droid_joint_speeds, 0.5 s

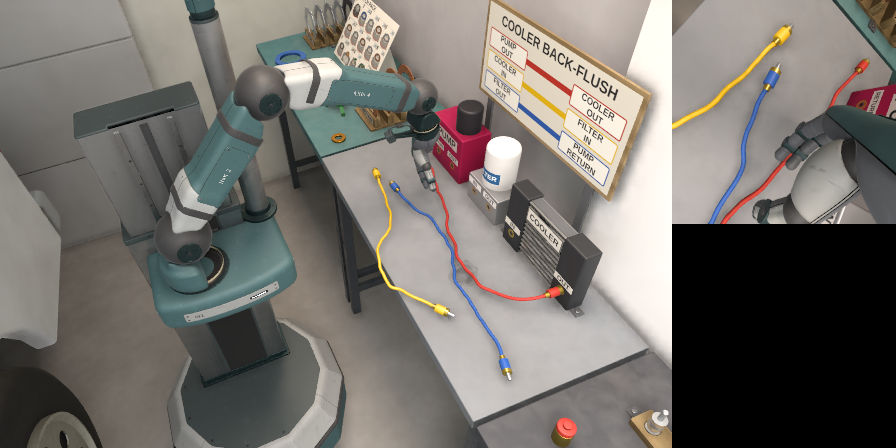R joints -94 35 81 54 -73, 51 578 860, 58 0 -82, -78 28 -55, 46, tips 15 16 124, 22 77 125, 4 77 125. Torso joints 482. Base. Camera 870 91 1696, -68 20 -71, 37 92 -10

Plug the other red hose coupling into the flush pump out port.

[0.00, 0.00, 0.00, 0.00, 0.00, 0.52, 0.000, 0.000, 0.000, 0.000, 0.000, 0.000, 0.000, 0.000, 0.000, 0.000, -0.303, 0.012, -0.161]
